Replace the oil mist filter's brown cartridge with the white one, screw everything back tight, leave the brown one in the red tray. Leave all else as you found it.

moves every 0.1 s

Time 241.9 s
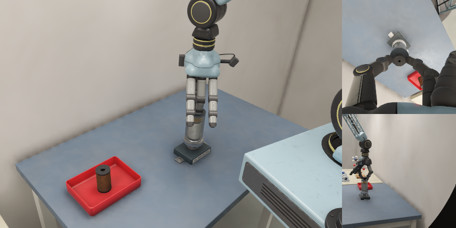C531 R529614455501600500499500400032t500472675i530624657m500527678r470625657e592455419

R499500500500520500500t500504501m500501500
R499500500501536500500t500501500m500497499
R499500500501544500500t500508497i500498502m500483494r500495504
R501500499500546500500t500516493i500494505m500470488r500493506
R501500500500546500500t500522491i500491508m500466485r500493506
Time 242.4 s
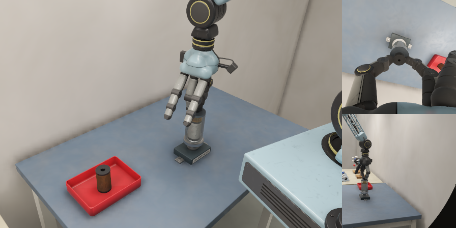C531 R528614455500600500442500418027t500474675i530622659m500524677r470621660e590455416

R501499500500546500500i500492507r500492506
R500499500500546500500i500492506r500492506
R500499499500546500500i500493505r500492506
R500499499500545500500i500495503r500492505
R500499499500545500500r500492505
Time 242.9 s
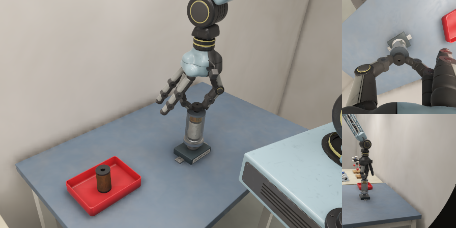C531 R529614455500600499401500488026t500474675i530607671m500524677r470610669e587455413

R499499499500546500500i500502499r500492505
R499499499501546499500r500492505
R499499499501546499500
R498499500500546500500
R498499500500546501500
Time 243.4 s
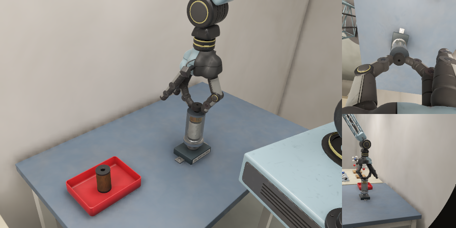C531 R529614455500600500425500566026t500474675i530607671m500524677r470599675e584454410

R498499500500545500500
R498499500501546500500
R498499500501546500500
R498499500500546500500
R498499501500546500500
